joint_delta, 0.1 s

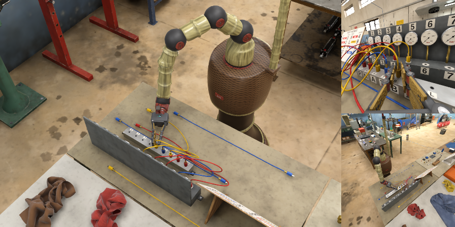R joints 22 47 47 77 120 81 8, 703 -22 75, 80 59 -8, 59 -81 -1, 17. Torso joints 278. Base. Camera 1509 977 1792, -44 -48 -76, -69 72 -6

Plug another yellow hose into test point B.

R499509500496499490500483 B500500500
